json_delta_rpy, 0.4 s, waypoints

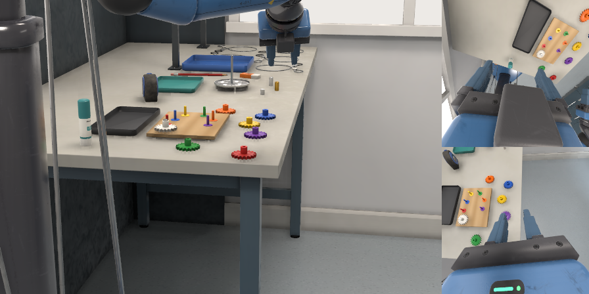R 401 -452 186, 72 -6 -69, -2 -100 6, 35. L 530 -54 308, 0 0 -100, 0 -100 0, 94. Camera -1065 -302 434, 96 -2 -28, -2 -100 0

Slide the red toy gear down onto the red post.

{"right": {"position": {"x": -17.1, "y": 17.5, "z": -20.7}, "rotation": {"roll": 2.0, "pitch": -3.0, "yaw": 13.1}, "grip": 0.43}, "left": {"position": {"x": 0.0, "y": -0.1, "z": 0.0}}}
